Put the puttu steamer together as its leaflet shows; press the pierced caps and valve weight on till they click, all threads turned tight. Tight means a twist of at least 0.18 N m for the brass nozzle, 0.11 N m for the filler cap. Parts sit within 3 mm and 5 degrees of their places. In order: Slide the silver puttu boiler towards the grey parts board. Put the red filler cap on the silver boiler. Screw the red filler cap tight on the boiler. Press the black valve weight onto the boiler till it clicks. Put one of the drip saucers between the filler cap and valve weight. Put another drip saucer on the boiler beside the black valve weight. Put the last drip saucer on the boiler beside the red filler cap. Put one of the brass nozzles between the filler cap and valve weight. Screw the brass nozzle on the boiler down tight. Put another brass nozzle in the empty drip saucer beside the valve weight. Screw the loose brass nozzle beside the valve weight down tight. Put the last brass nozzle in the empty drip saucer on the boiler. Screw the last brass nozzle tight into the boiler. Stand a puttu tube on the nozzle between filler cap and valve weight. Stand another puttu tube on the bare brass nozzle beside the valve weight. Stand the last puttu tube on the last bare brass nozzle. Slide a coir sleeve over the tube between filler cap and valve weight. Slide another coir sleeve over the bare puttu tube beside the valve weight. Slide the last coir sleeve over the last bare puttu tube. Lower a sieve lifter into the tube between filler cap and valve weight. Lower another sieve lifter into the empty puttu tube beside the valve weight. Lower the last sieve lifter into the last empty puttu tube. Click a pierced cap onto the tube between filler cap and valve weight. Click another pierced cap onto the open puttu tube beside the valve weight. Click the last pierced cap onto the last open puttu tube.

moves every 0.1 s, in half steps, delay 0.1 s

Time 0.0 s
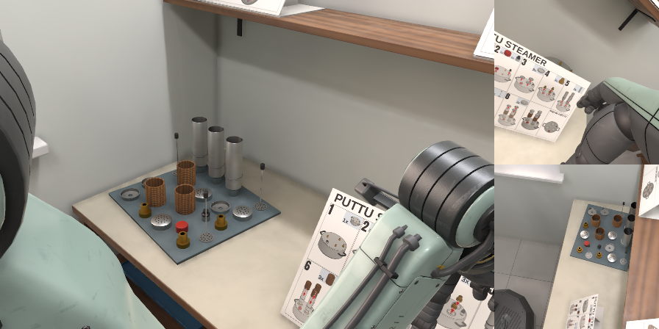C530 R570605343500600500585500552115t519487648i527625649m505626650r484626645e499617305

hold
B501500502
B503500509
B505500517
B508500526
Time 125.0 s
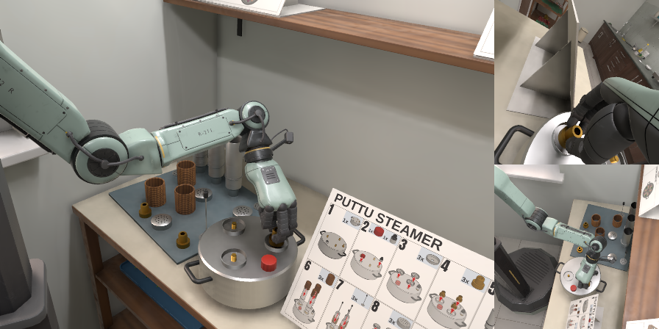C530 R523654445502600499539498408015t518540648i531573650m508573650r487552567e433596426

R500500500502468501500t500500499m500501500
R500500500502436504500t500499500i500500499
R497500498501424503500t500498500i500502500m500501500
R498500496502424501500t500498500m500501499
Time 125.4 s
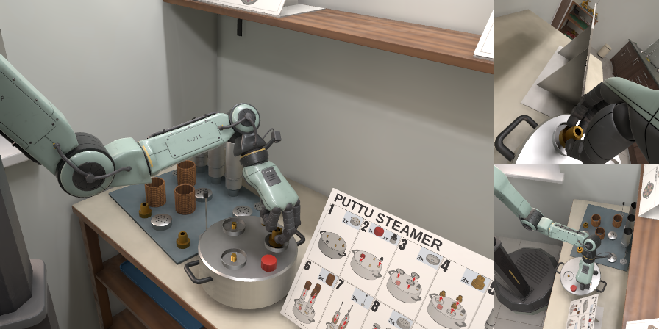C530 R523654445500600500567500425018t518538647i531575649m508576650r487552567e427601422

R498500499503426499500m500501499
R500500500501430498500
R501502498501436498500i500499500r500499503
R499502497501438498500
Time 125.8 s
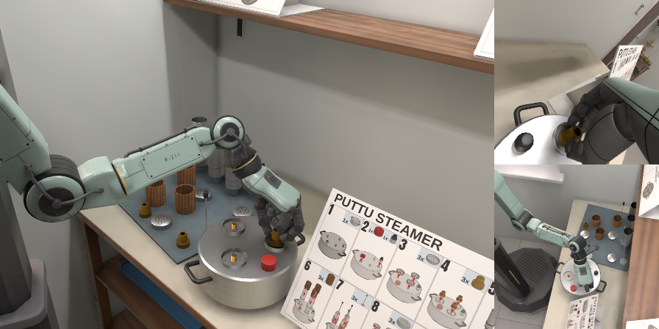C530 R523653445500600500596500472021t518536647i531577650m508577649r487552567e417608412

R498502496500438500500
R499500497502440501500t501499501i500501500r500499504
R501500498502442501500m500501501r500498506
R501502498502442501500t501499501
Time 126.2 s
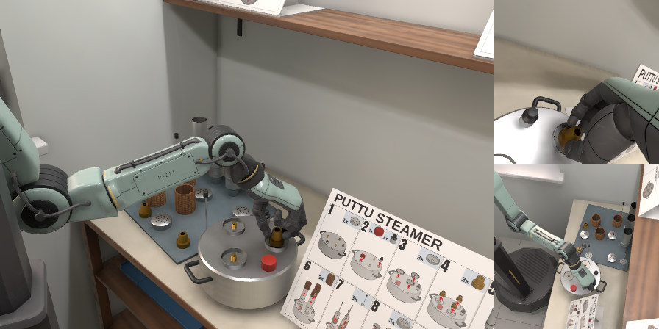C530 R522653444500600499598500519022t518536648i531576650m508577649r487550572e414610406

R501502498502442501500r500499505
R501500498502440501500t501499500r500500504
R501500498502440501500r500500503
R499502497502438501500m501500500r500500502
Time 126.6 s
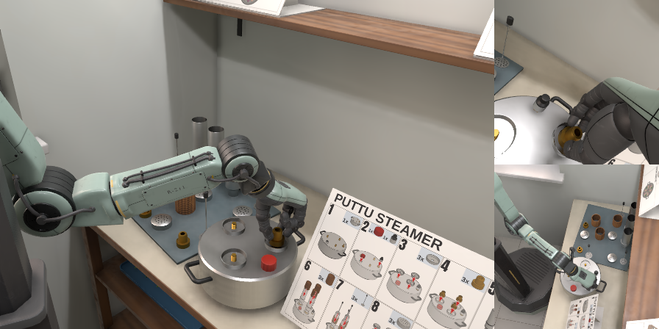C530 R523654444501600500580500560023t519535648i531577650m508578650r487549578e417609403

R501500498501434503500
R500500500501432503500
R500500500501430503500
R501500498499426502500
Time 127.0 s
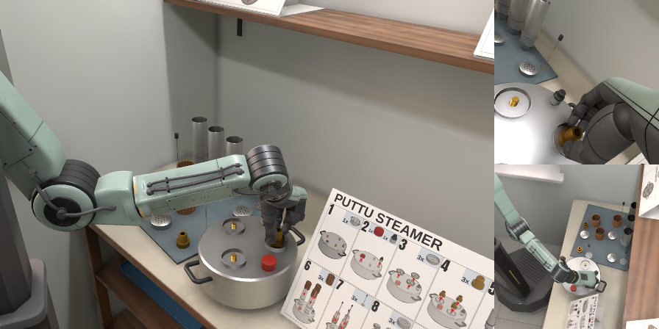C530 R523654444501600500540500592024t519534648i531577650m509578650r487549579e428605401

R503500499499424502500
R500500500501428503500
R500498500501434503500
R500498500499438502500
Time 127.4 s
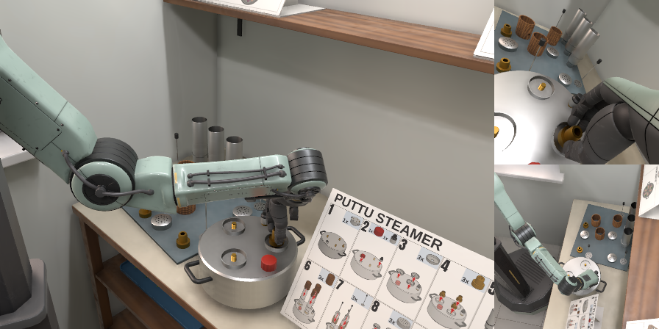C530 R523654444501600500492500600024t519534648i531577650m509578650r487549579e445594402

R500498500499452502500
R498498499499476502500
hold
hold
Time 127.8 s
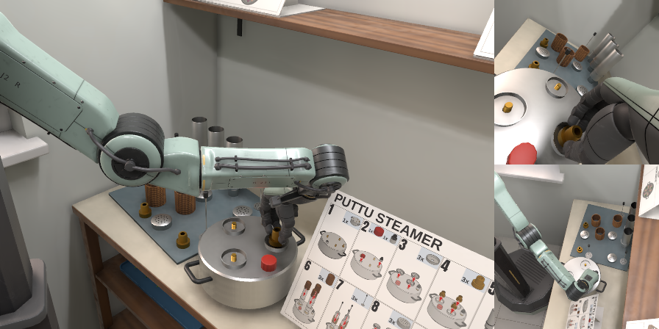C530 R523654444501600500458500591024t519534648i531577650m509578650r487549579e456584405

R500498500500500500500m500498499
R500500500500498500500t500504500i500496500m500495499
Rm500495500
R500500500499506502500i500496500m500496500
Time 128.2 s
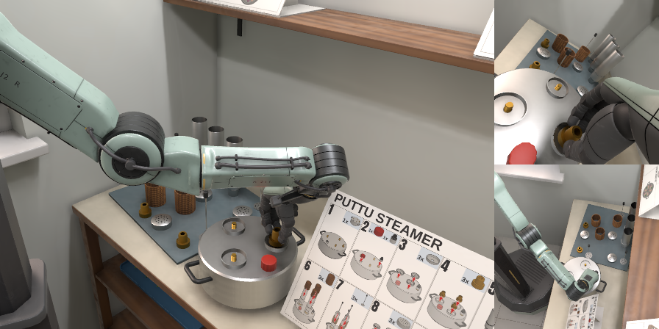C530 R523654444501600500457500590020t519536648i531575650m509575649r487549579e457583405

R498500499500528500500t500501500m500501500
R498500499500548500500t501508498i499497499m499497498r500500499
R497500498500558500500t502517495i498492498m499492497r500500496
R498500499500564500500t503524492i498489496m499488495
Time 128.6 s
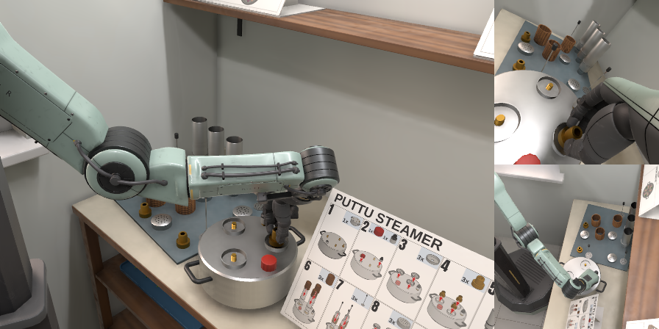C530 R523654444500600500481500598017t519538648i531573650m508574649r487549579e451589404

R497500501501572498500r500500496
R497500501501578498500t503523492i498488496m500488495r500500497
R497500501501576498500r500500497
R499500502500570500500r500501497
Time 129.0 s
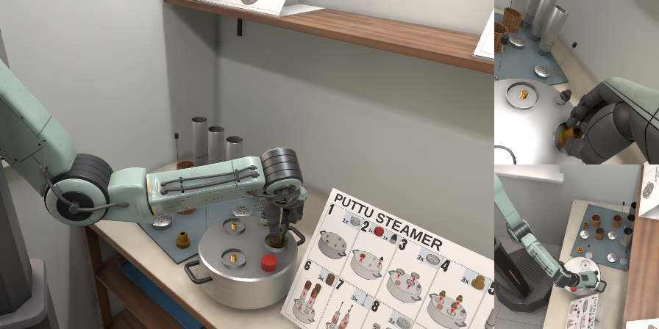C530 R523654444500600500536500593014t519540648i531572649m508573649r487549574e434602401

R499500502500568500500t504523492m499488495r500501497
R499500502498566499500
R499500502498562499500r500501497
R499500502498560499500
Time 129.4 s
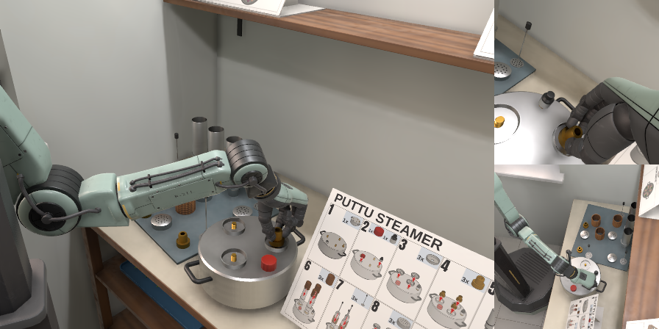C530 R523654444499600500577500563014t519539648i531572650m508573649r487550571e421608402

R499500502498560499500
R499500502498560499500r500501498
R499500502498558499500
R499500502498558499500
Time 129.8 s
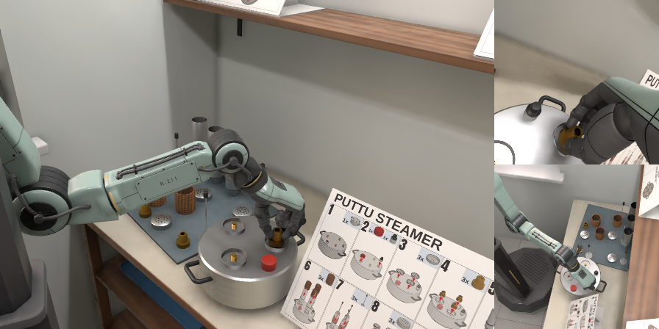C530 R522654444500600500598500522014t519540648i531572650m508573649r487551568e414610404

R499500502500560500500
R499500502500562500500
R499500502497564501500
R501500503497566501500
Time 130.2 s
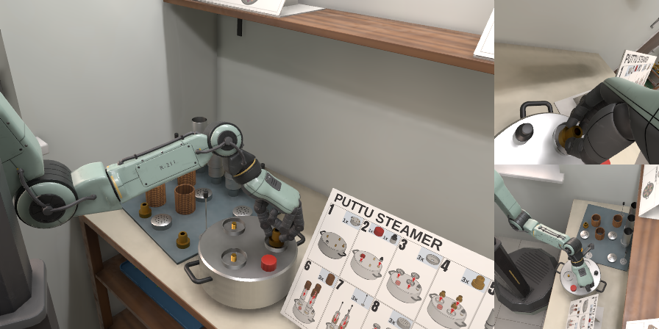C530 R522654445500600501597500476014t519540648i531572650m508573649r487551567e414609409

R501500503499570502500
R501500503499572502500
R501500503499576502500
R501500503499578502500
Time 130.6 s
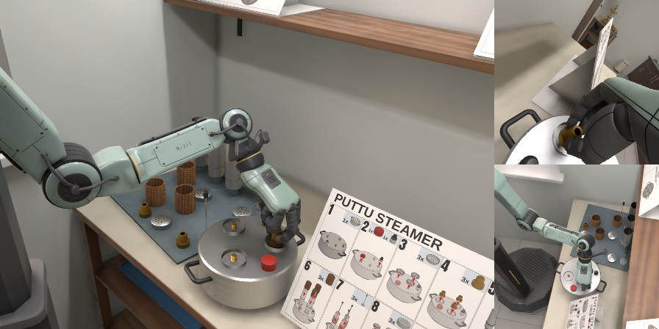C530 R523654445501600501570500429014t519540648i531572650m508573649r487551567e423605417

R501498503499566502500
R499498502499536502500
hold
R500498500499500502500
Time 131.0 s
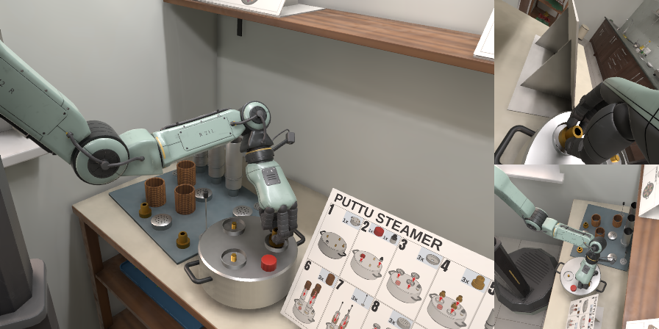C530 R523654445501600500538500408014t519540648i531572650m508573649r487551567e433597426

hold
hold
R499498502500498500500t503514496i499493498m500493497
Rt500502500i500499500m500499500
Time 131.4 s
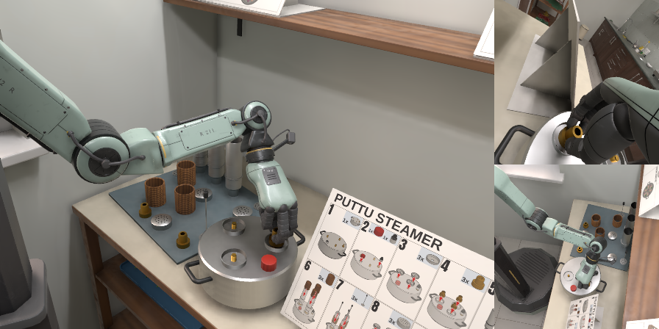C530 R523654445500600500538500408014t519540648i531572650m508573649r487551567e434596426

Rt500499500i500501500m500501500
R500500500500496500500
R500500500499468502500t500499499i499501499m500500499
R498500499500436500500m500501500
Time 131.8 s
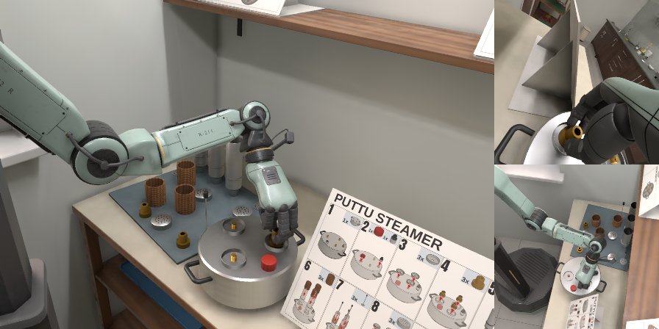C530 R523654445500600500543500410018t519538648i531574650m508575650r487551567e433597426

R497500498502424501500t500498500i500502500m500502500
R497500498500424500500
R498500499501426498500
R498502499501430498500
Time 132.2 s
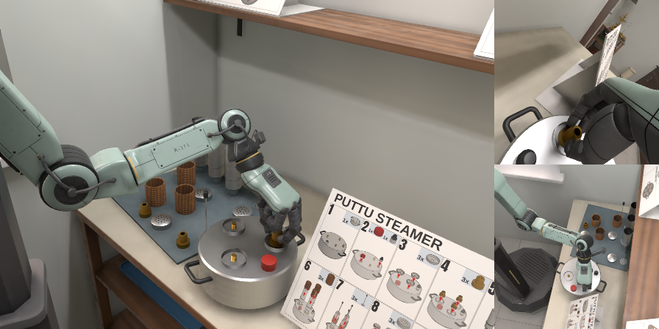C530 R522654445499600499585500447021t519536648i531576650m508577650r487551567e422605417

R501502498501434498500i500501500r500499502
R501500498503438499500r500499506
R499500497502440501500t501499500r500499508
R499500497502440501500r500499507
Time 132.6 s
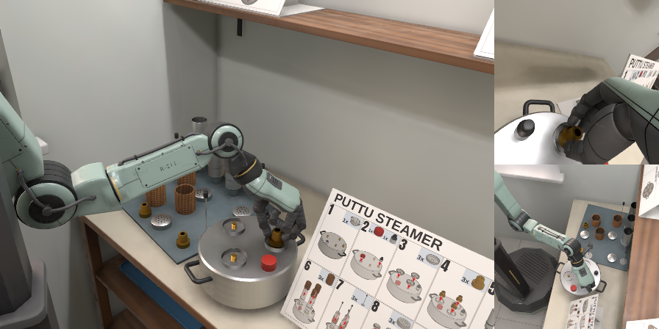C530 R523654445500600500600500495022t519536648i531577650m508577650r487550571e414609408

R499502497503440499500r500499506
R501500498503442499500m501501500r500499505
R501500498500442500500r500499503
R501500498500440500500
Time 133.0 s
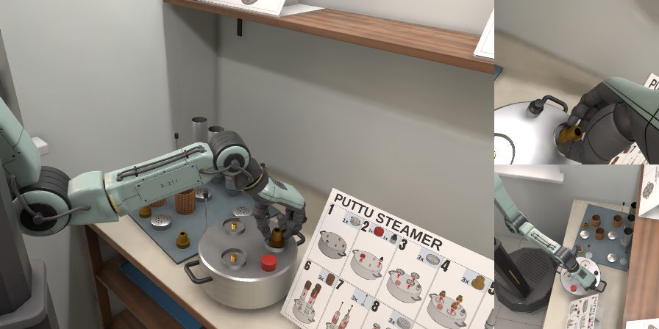C530 R522654444500600500592500540023t519535648i531577650m508577650r487549579e414610404

R501500498502440501500
R501502498501438503500
R501500498501434503500
R500500500501432503500
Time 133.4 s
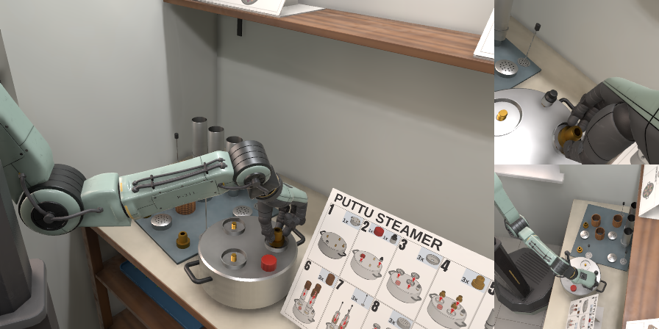C530 R523654444501600499563500578024t519535648i531577650m509578650r487548579e422607402

R500500500501430503500
R501500498501426503500
R503500499501424503500
R502500501501428503500
